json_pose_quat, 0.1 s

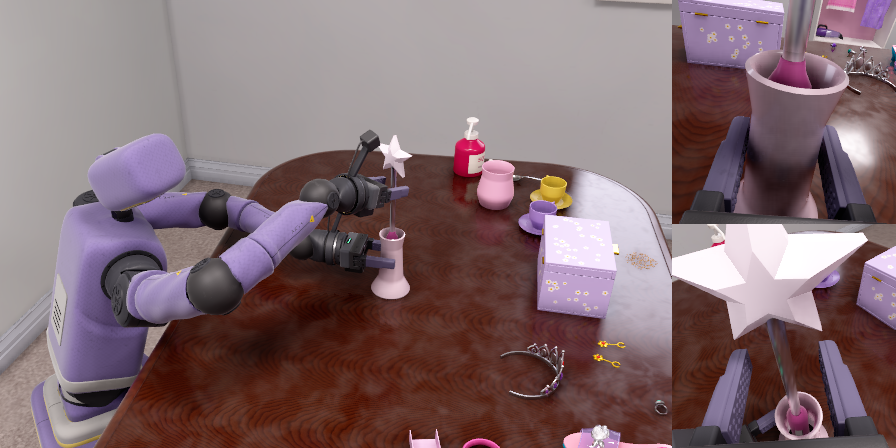R 543 -251 225, 93 26 -26, 27 -96 1, 44. L 548 -252 77, 71 -71 1, -71 -71 0, 43. Camera -71 -1169 822, 41 75 -52, 87 -49 -1
{"right": {"position": [0.543, -0.251, 0.225], "rotation": [0.080, -0.785, -0.109, -0.605], "gripper": 0.044}, "left": {"position": [0.548, -0.252, 0.077], "rotation": [0.271, 0.651, -0.269, 0.655], "gripper": 0.043}}

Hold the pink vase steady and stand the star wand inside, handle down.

{"right": {"position": [0.515, -0.258, 0.230], "rotation": [0.081, -0.785, -0.109, -0.605]}, "left": {"position": [0.548, -0.252, 0.076], "rotation": [0.271, 0.652, -0.269, 0.655], "gripper": 0.035}}
